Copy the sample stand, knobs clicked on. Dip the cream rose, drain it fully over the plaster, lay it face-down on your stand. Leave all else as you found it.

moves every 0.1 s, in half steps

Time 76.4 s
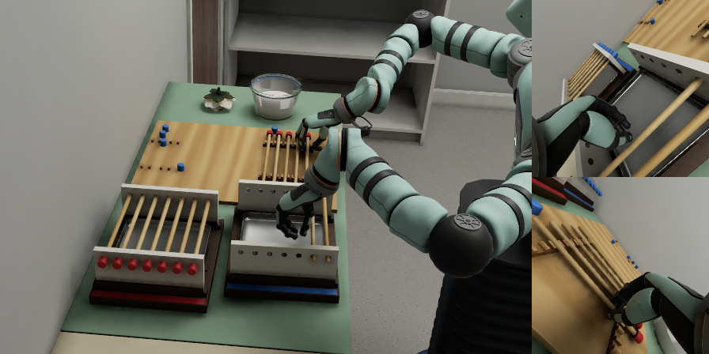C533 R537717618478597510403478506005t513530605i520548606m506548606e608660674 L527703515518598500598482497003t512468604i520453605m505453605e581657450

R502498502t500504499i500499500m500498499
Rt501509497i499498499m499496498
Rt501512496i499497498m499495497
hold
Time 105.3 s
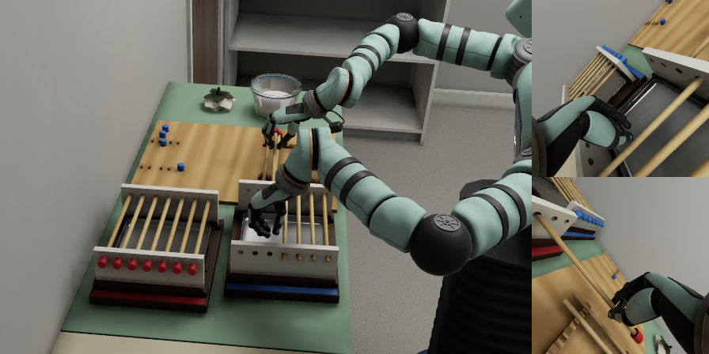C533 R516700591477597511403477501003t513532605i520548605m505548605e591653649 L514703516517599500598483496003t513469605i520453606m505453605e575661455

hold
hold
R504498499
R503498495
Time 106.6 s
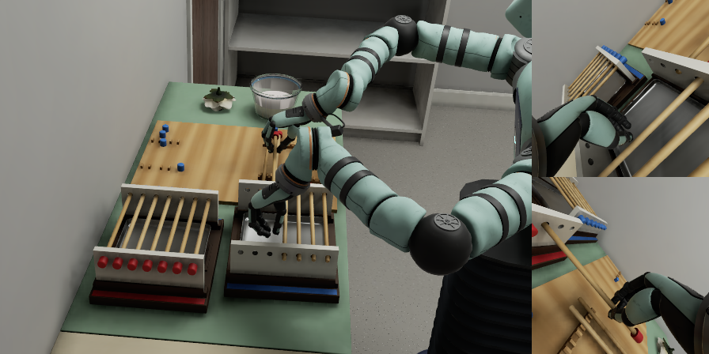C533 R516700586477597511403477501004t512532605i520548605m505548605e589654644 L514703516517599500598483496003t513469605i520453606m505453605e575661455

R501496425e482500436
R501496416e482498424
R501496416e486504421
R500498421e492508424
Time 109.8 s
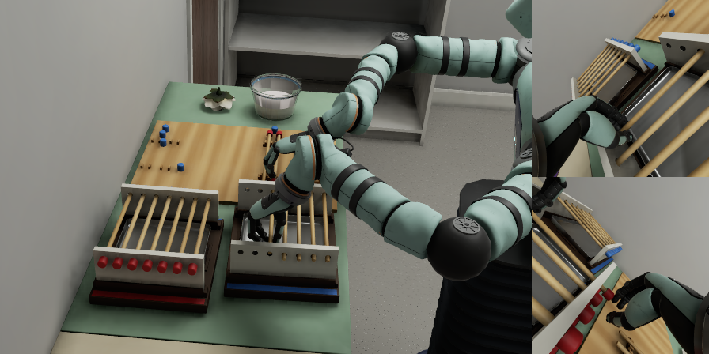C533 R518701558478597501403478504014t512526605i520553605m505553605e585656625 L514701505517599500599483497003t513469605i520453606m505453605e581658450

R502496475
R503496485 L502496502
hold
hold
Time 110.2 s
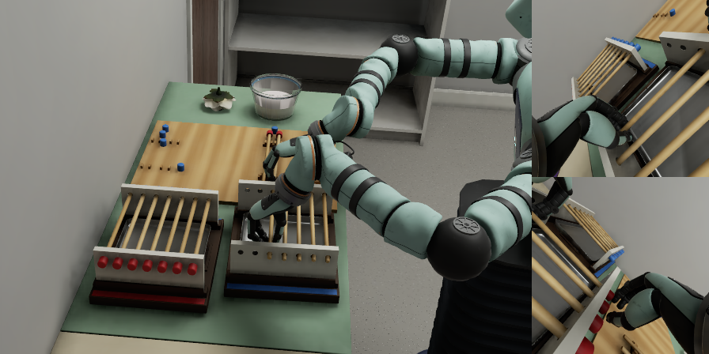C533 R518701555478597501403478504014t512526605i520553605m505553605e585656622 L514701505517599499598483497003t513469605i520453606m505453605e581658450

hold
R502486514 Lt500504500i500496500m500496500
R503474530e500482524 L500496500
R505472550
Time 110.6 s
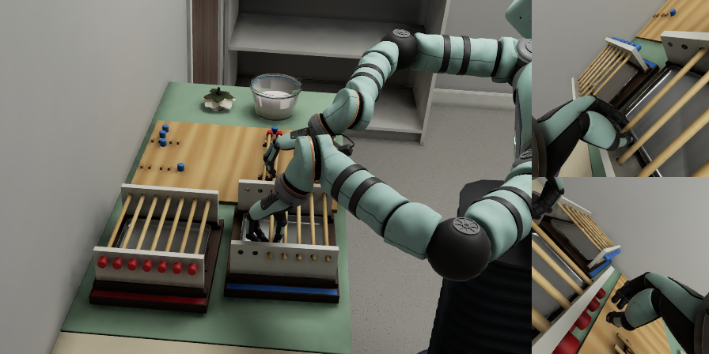C533 R518698560477597501403477503014t512526605i520553605m505553605e585654625 L513702505517599499598483497009t513472605i520450606m505450605e580658450

R504480568502502500500 L503492504
R504496581 L503480504
R503512587504502499500 L501468504
R504518591504502499500 L496464513
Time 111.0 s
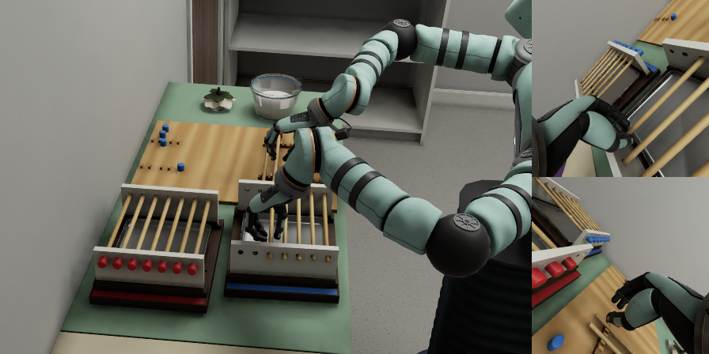C533 R519698578477597503403477504014t512526605i520553605m505553605e587654640 L513697506517599499599483497011t513473605i520449606m505449605e580657451

R504520591504502499500e522508565 L490468524
R502520591504502499500e525506560 L481484540
R502520591504502499500e527510558 L474500549t500496500i500504500m500502500
R504520589504502499500e528510556 L481518540500500500500t500495499i499503499m500501500
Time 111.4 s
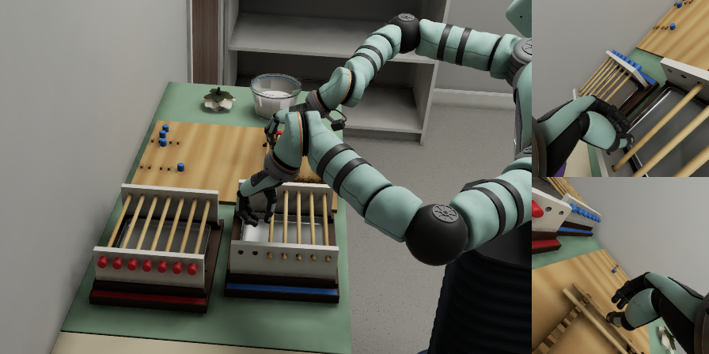C533 R519704598478597506403478505014t512526605i520553605m505553605e593656654 L508696515518598499598482497008t513471605i520451606m505450605e574658458

R504520589504504499500 L492534522t501488496i499506498m500504498
R505516582 L499532506t500498500i500501500m500501500
R505514572502502500500 L504526499t500493498i500504499m500503499
R504510556 L504514501t501489496i499506498m500505498
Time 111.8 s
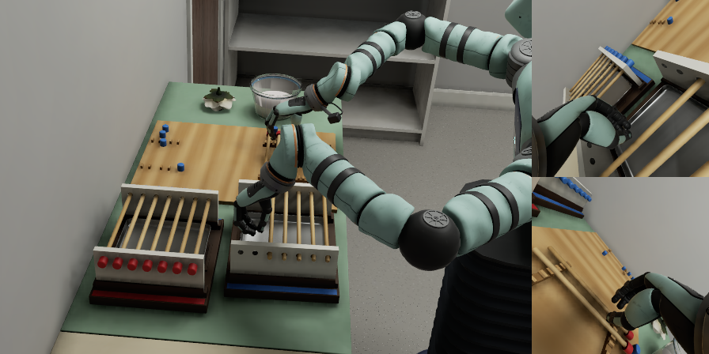C533 R519708616478597508403478506014t512526605i520553605m505553605e600658666 L507703516517598499598483497000t513464603i520455605m505452604e572662459

R503506538502500500500 L502502502t500503501i500499501m500501501
R502502520 Li500498501
Li500498501
hold
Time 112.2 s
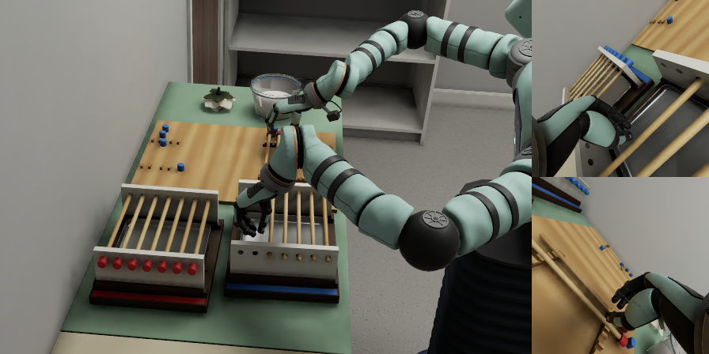C533 R519709619478597509403478506014t512526605i520553605m505553605e602658668 L507703516517598499598483497002t513467604i520453605m505453605e572662459

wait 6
R502496500
hold
R502498500
hold
hold
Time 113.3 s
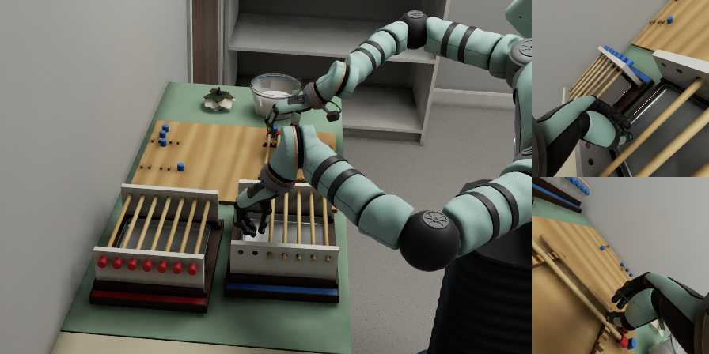C533 R519709619478597509403478506014t512526605i520553605m505553605e602658668 L507703516517598499598483497002t513468604i520453606m505453605e572662459

R502510500
R502524498
R502528500
R502526502500502502500e495514493
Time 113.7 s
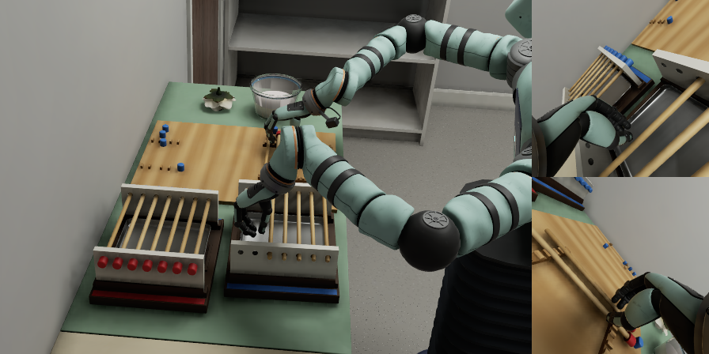C533 R519713619479597509403478506014t512526605i520553605m505553605e602661668 L507703516517598499598483497002t513468604i520453606m505453605e572662459

R502518502
R502510500500500500500
hold
R504498501
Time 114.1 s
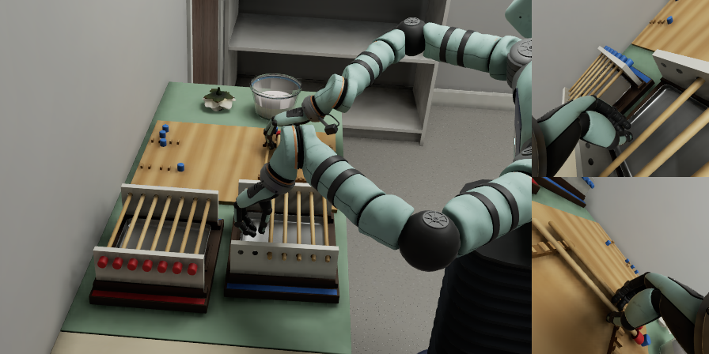C533 R519717618478597509403478507014t512526605i520553605m505552605e601662667 L507703516517598499598483497002t513468604i520453606m505453605e572662459

hold
hold
Rt500505500i500499501m500497500
Rt500507500i500497501m500495500
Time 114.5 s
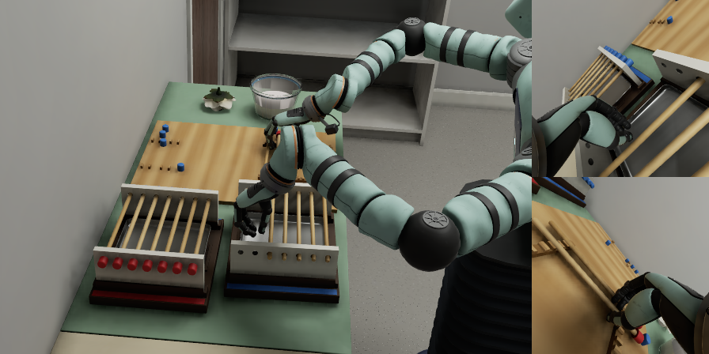C533 R519717619478597509403478507011t512528605i520552605m505551605e601662667 L507703516517598499598483497002t513468604i520453606m505453605e572662459

Ri500496500m500495500
Rt500507500i500494500m500495500
Rt500501499i500494500m500499500
Ri500494500
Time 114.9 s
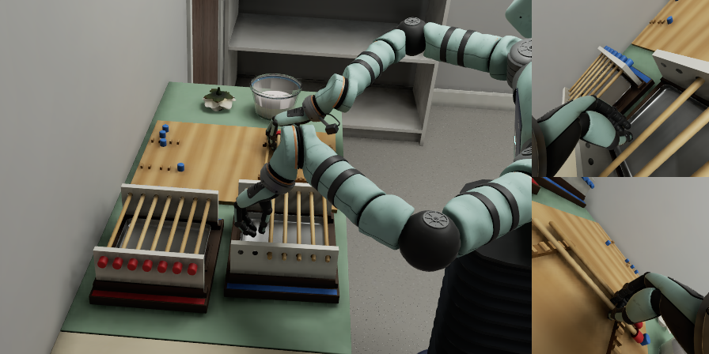C533 R519717619478597509403478507005t512530606i521548606m506548606e601662667 L507703516517598499598483497002t513468604i520453606m505453605e572662459

Rt501508498i499498499m500497499
Rt501513496i498497498m500495498
Rt502514496
hold
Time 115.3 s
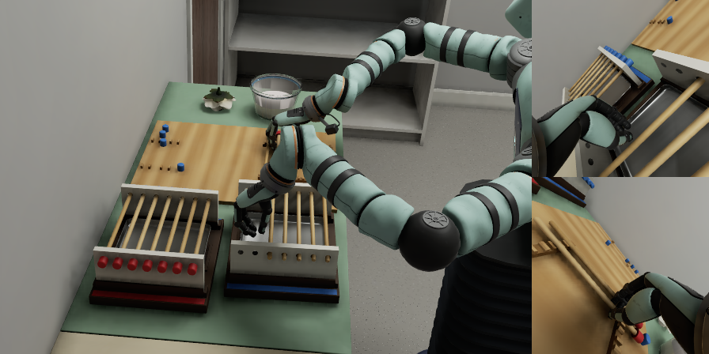C533 R519717619478597509403478507003t512532605i520548606m506548606e601662667 L507703516517598499598483497002t513468604i520453606m505453605e572662459

Rt501511496i499496498
Rt501511497
hold
R502494500
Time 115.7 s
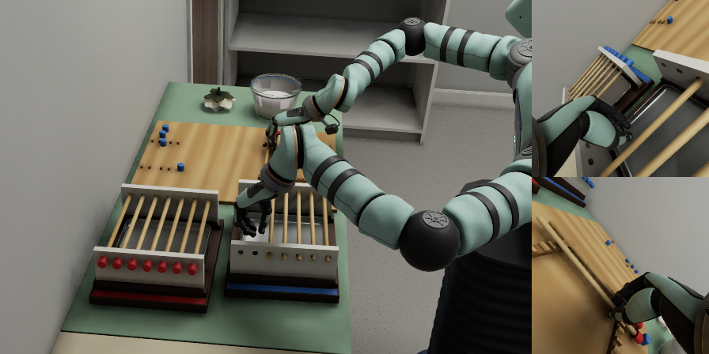C533 R519717619478597509403478507003t512532605i520548605m506548606e601662667 L507703516517598499598483497002t513468604i520453606m505453605e572662459

R502478498
R499462492
R491454473
R481454453500498500500
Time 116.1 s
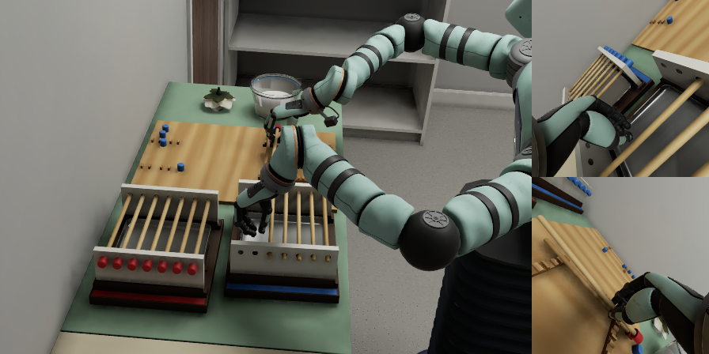C533 R517709614478597509403478506003t512532605i520548605m506548606e600659665 L507703516517598499598483497002t513468604i520453606m505453605e572662459

R474454436500496500500
R471458430500496500500
R473464432m499494497e467484439
R481468438500498502500e471484442
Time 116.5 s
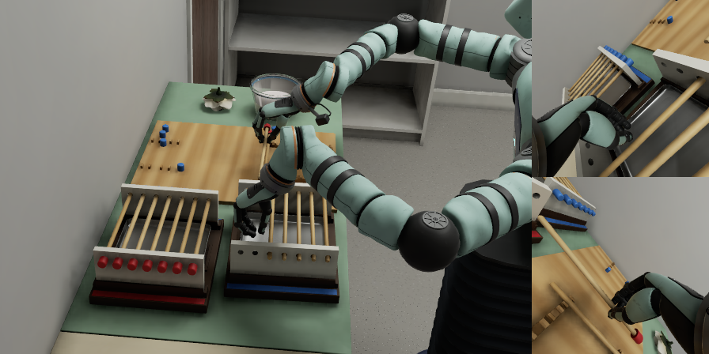C533 R510701599478597509403478504003t512532605i520548605m506548606e592655653 L507703516517598499598483497002t513468604i520453606m505453605e572662459

R491478451
R498490464
R501496482
hold
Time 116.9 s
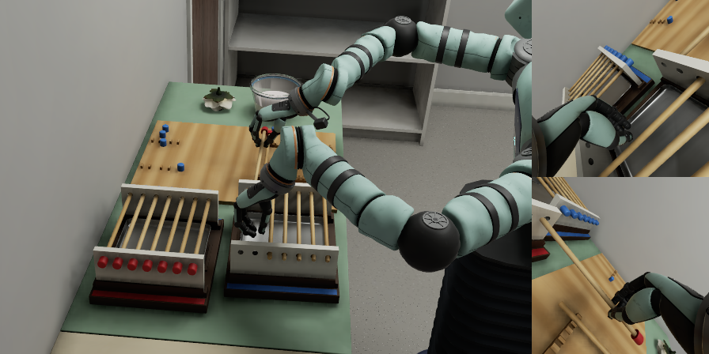C533 R509699592478597509403477504003t512532605i520548605m506547605e589654646 L507703516517598499598483497002t513468604i520453606m505453605e572662459

hold
hold
hold
R506498499500496500500
R506498497500494500500
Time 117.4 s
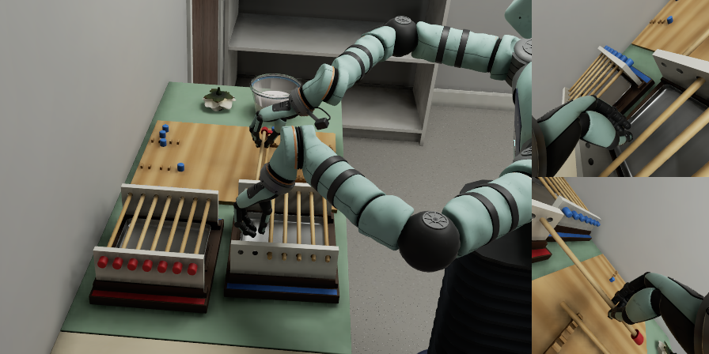C533 R510700592478597508403477502003t512532605i520548605m506547605e589654646 L507703516517598499598483497002t513468604i520453606m505453605e572662459

R506498499502494500500
R506500501502494500500
hold
hold
Rt500511496i500496499m499495498
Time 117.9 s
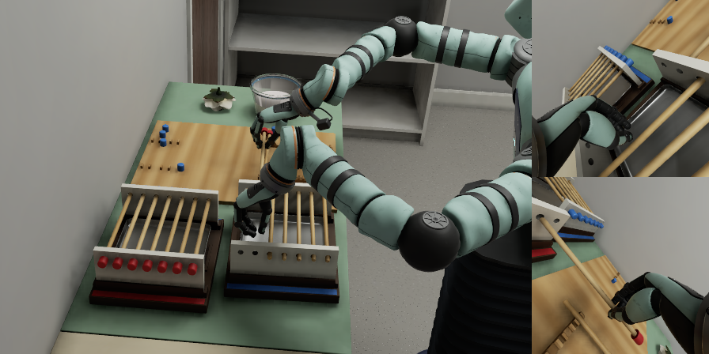C533 R510700591478597509403478498003t512532605i520548605m506547605e590655647 L507703516517598499598483497002t513468604i520453606m505453605e572662459

hold
hold
R504496501
R504496499
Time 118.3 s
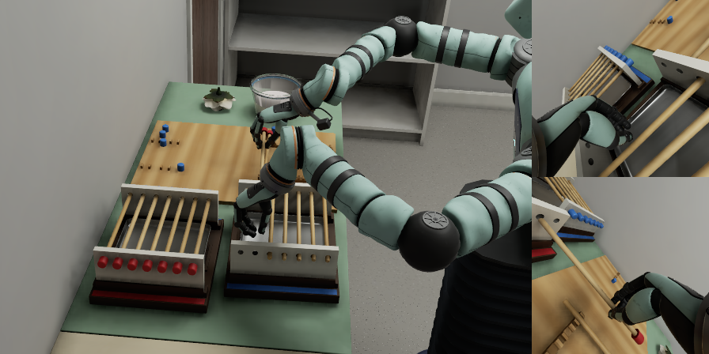C533 R510700591478597509403478498003t512532605i520548606m505548606e590655647 L507703516517598499598483497002t513468604i520453606m505453605e572662459

R504496497
R503496495
R503496493
R503496493
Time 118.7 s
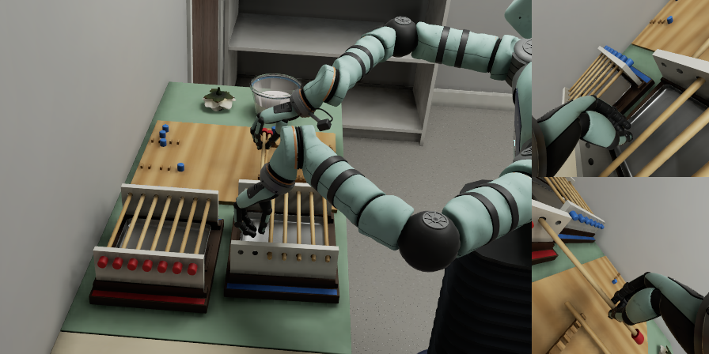C533 R510700590478597509403478499003t512532605i520548606m505548606e589655646 L507703516517598499598483497002t513468604i520453606m505453605e572662459

hold
hold
hold
R501496484 L504494501
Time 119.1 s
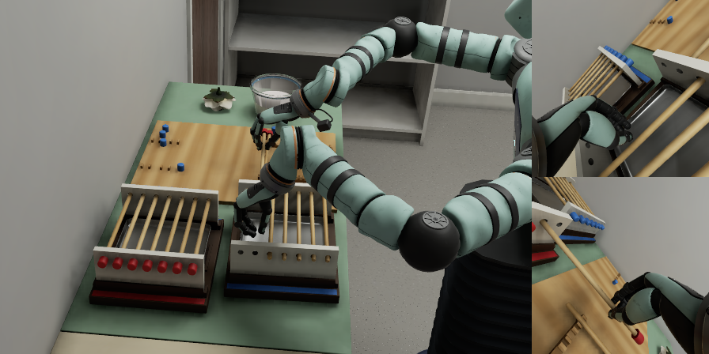C533 R510700589478597509403478499003t512532605i520548606m505548606e589655646 L507703516517598499598483497002t513468604i520453606m505453605e572662459

R501498461
R501496441
R501496427
R500498419
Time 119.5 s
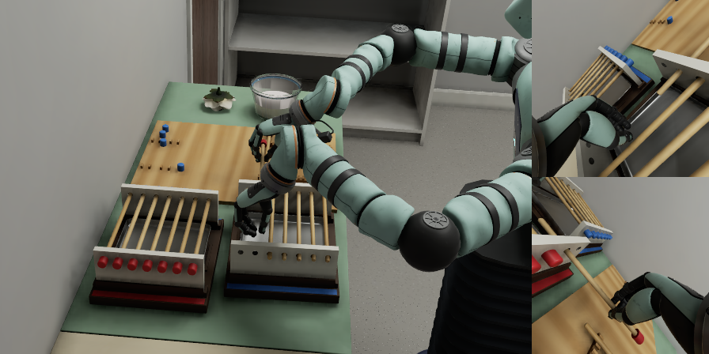C533 R509700575478597509402478499003t512532605i520548606m505548606e586655635 L507703516517598499598483497002t513468604i520453606m505453605e572662459

R501496416e489500419
R502496420498502502500
R501496429
R503496447
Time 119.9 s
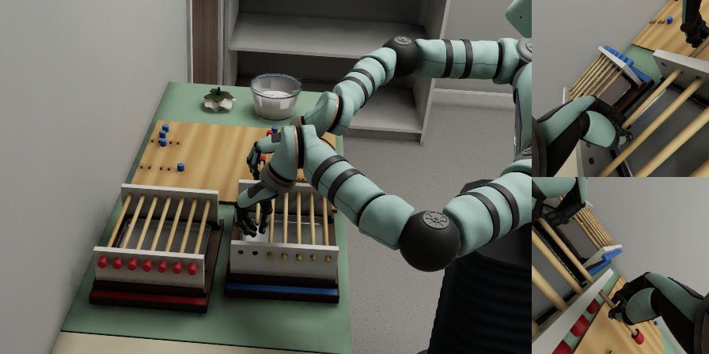C533 R509700557478597509403478500003t512532605i520548606m505548606e585656618 L507703516517598499598483497002t513468604i520453606m505453605e572662459

R504498465
R503496483t500510497i499495498 L502494502
R502492498t500507498i499496499m500496498 L502490502
R503480506t500503499i500499499m500499499 L502488502
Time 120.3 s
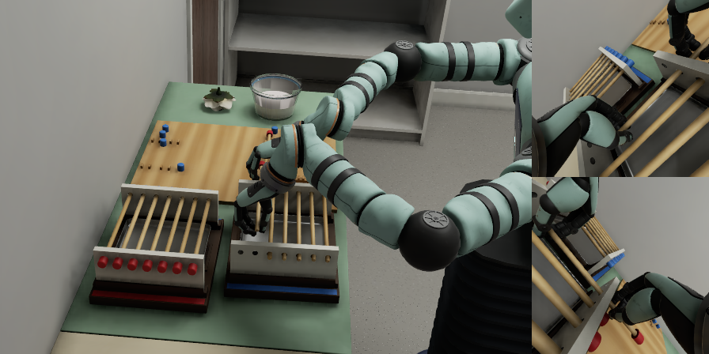C533 R509699554477597508403477500004t512531605i520548606m505548605e585656612 L507702516517598499598483497003t513468605i520453606m505453605e572662459

R504470513t500500499i500501500m500501500 L502490502
R506474533496500499500t500499500i500502500m500502500
R506486556494502499500t500498500i500503500m500503500
R508492576492502501500t500493500i500506500m500506500e501496575 L503496504
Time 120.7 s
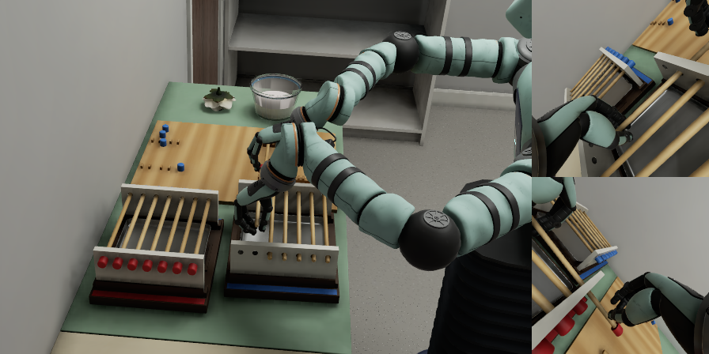C533 R509695563477597505403477501007t512530605i520550605m505550605e585654621 L507702516517598500598483497003t513468605i520453606m505453606e572661459

R507496584492502499500i500503500m500504500e507496582
R511506571494502499500t501496499m500502500
R514514552496502499500t501499500
R514520532
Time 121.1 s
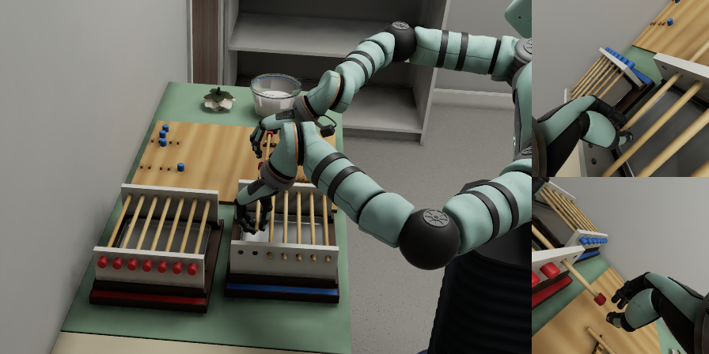C533 R511698577478597501403478503014t512526604i520553605m505553605e586654637 L507701516517598499598483497003t513468605i520453606m505453606e572661459

R513522516498500500500
R510512508
R505502503
hold
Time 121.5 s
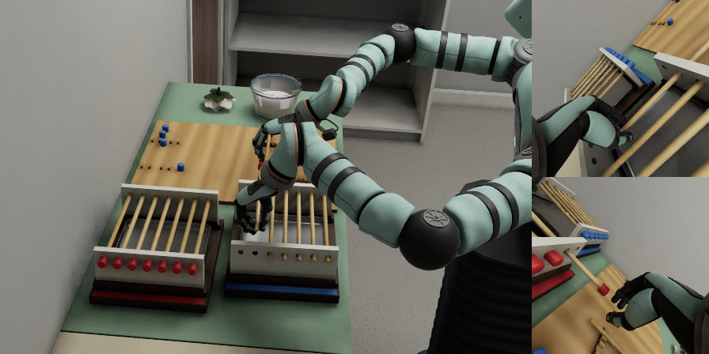C533 R512701578477597500403477503014t513526605i520553605m505553605e587657640 L507702516517598499598483497003t513468605i520453606m505453606e572661459

hold
hold
R504498487 L503496491
R501500473 L503494481
R501498459 L504494475
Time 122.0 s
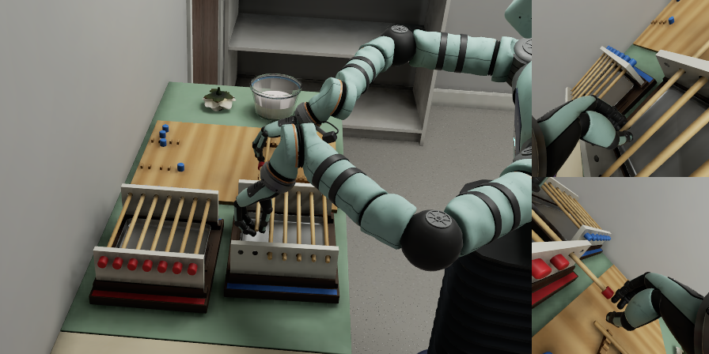C533 R512701575478597501403478503014t513526605i520553605m505553605e586657637 L507701514517598499598483497003t513468605i520453606m505453606e573661458

R503494449 L504496475
R503494449 L502498477
R502496453 L502496479
R501496459500500500500 L502496479
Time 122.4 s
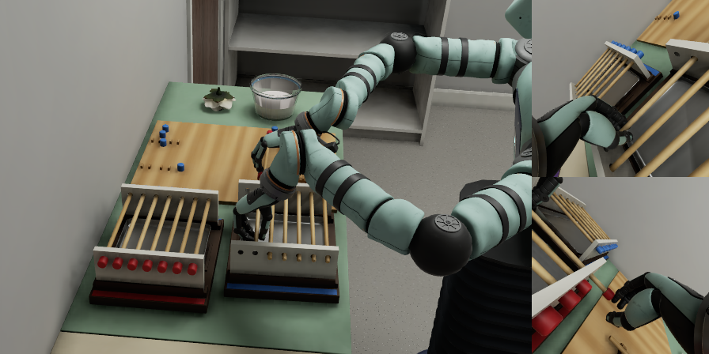C533 R512701563478597501403478503014t513526605i520553605m505553605e585658626 L507701508517599500598483497003t513468605i520453606m505453606e576660455

R502496465e499496460 L503496481
R503496471 L502496489
R504496475
R503498485
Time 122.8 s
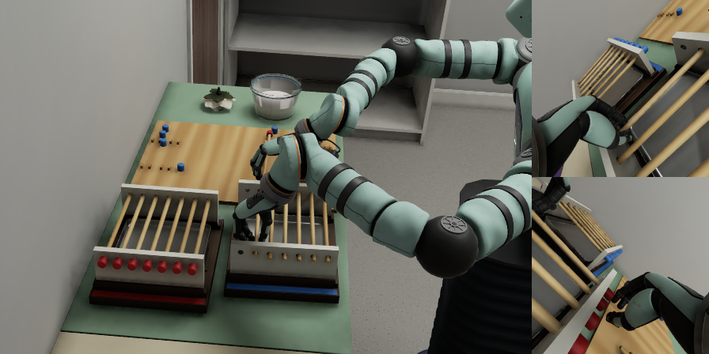C533 R512701556478598501403478503014t513526605i520553605m505553605e585657619 L507701505517598499598483497003t513468605i520453606m505453606e577660454

hold
hold
hold
hold
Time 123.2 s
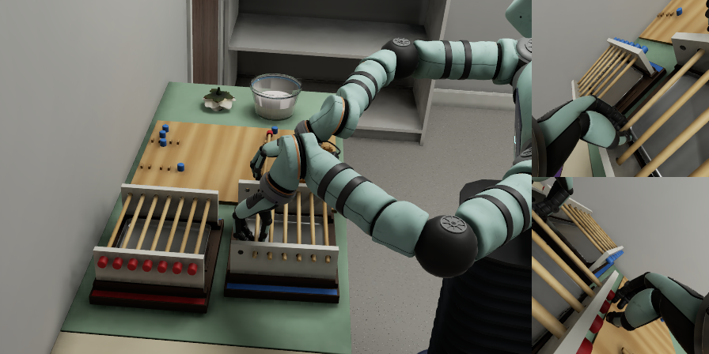C533 R512701556478597501403478503014t513526605i520553605m505553605e585657618 L507701506517598499598483497003t513468605i520453606m505453606e577660454

hold
R505494503 L504496501
hold
R502496502
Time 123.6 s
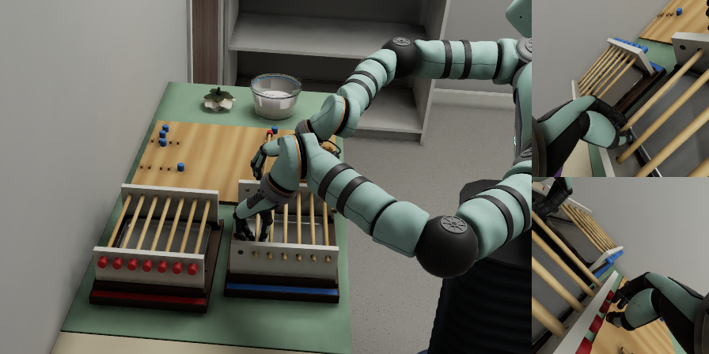C533 R512701556478597501403478503014t513526605i520553605m505553605e585657619 L507701506517598499598483497003t513468605i520453606m505453606e577660454

hold
hold
R505484515 Lt500501500i500499500m500499500
R506472531 L500496502t500504500i500496500m500496500
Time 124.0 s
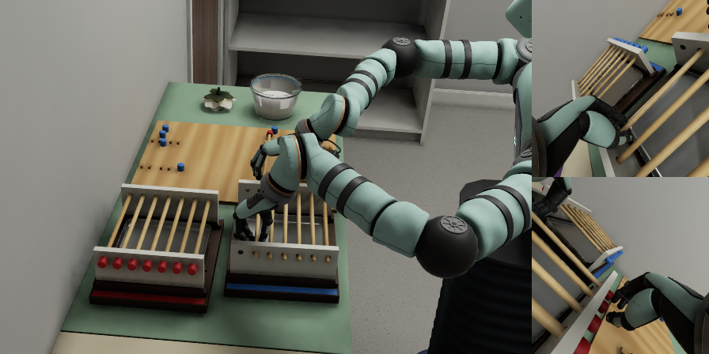C533 R512700557478597501403478503014t513526605i520553605m505553605e585656620 L507701505517598499598483497003t513468605i520453606m505453606e577660454

R505472550
R504480568502502500500 L502492502
R504498581504502499500 L502480502
R503512587504502499500e512504567 L503466504
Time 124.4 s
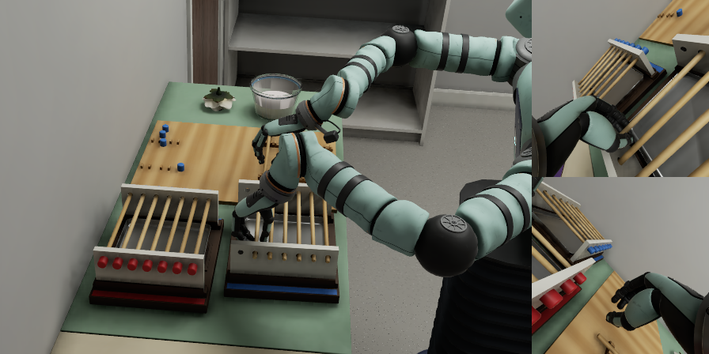C533 R512697571478597502403477504014t513526605i520553605m505553605e586655633 L507700506517598500598483497011t513472605i520449606m505449606e577659454

R504518591e514504567 L496464513
R504520591504502499500 L488470524
R504520591504504499500 L479484542
R504520591504504499500 L475500551t500496500i500504500m500503500
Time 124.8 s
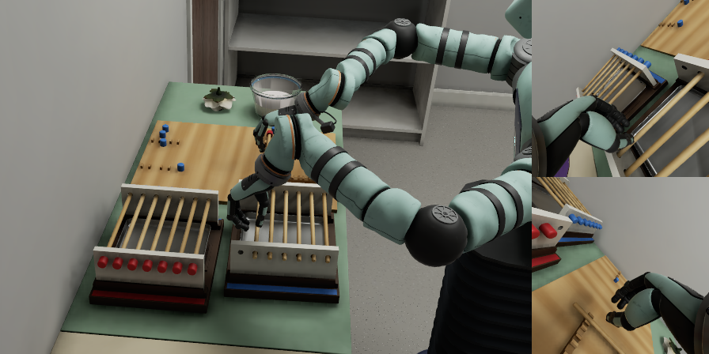C533 R513701591478597505403478505014t513526605i520553605m505553605e590656648 L504694511518598499598482497011t513472605i520449606m505449606e573658459

R504518591 L480518538t500495499i500503499m500502499
R506518588504502499500 L491532520t501489497i499506498m500505498
R505516582e526504544 L501534506t500498499i500502499m500501499
R505514572502502500500 L504526501t501492498i499504499m500504499
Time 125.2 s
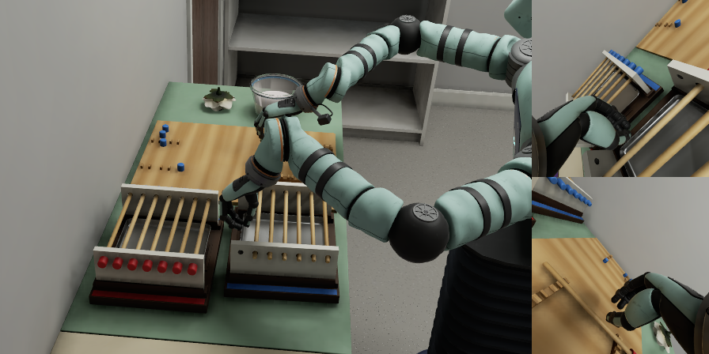C533 R513706611478597508403478506014t513526605i520553605m505553605e596658661 L501701516518598499598482497000t513465603i519454604m505453604e569662463

R504510556502502500500 L504514499t501488495i499507498m499507497
R503506538502502500500 L502504502500502500500t502484493i498509497m499508496
R502502520 Lt499506502i501498501m500498502
L502496500
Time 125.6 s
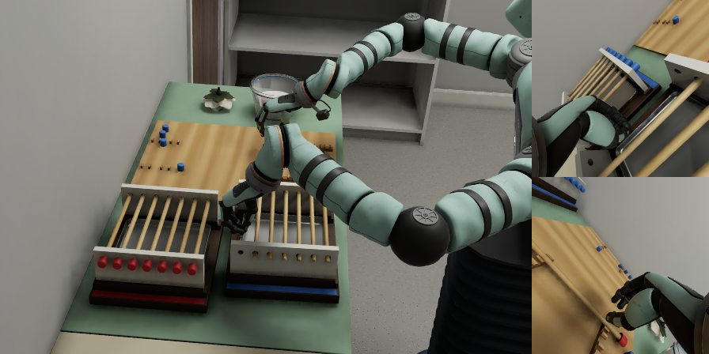C533 R513708620478597509403478507014t513526605i520553605m505553605e600659665 L501703517518598499598482496000t513461602i519455605m505456603e569663463

hold
R504496499
hold
hold
